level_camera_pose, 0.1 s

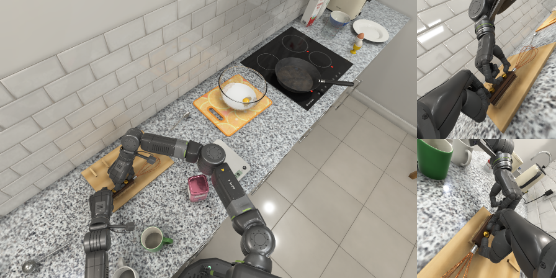R -250 999 373, -1 100 0, -54 0 -84, 10, tips 18 29 106, 18 65 108, 6 44 74, -10 41 66, -21 39 60. L -299 991 313, -11 86 51, 18 52 -84, 0, tips 21 -44 80, 17 -50 125, 6 -44 75, -10 -40 66, -22 -38 60. Base. Camera 1046, 8 85 52, 100 -10 0
R437750343499600500446500416010t500500500i500500500m500500500r500500500l500500500 L425748328489586551518552416000t500500500i500500500m500500500r500500500l500500500 B500500500

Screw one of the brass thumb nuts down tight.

R437750343499600500446500416006t500504500i500496500 L425752328490587549518550415000i499499500r500500501
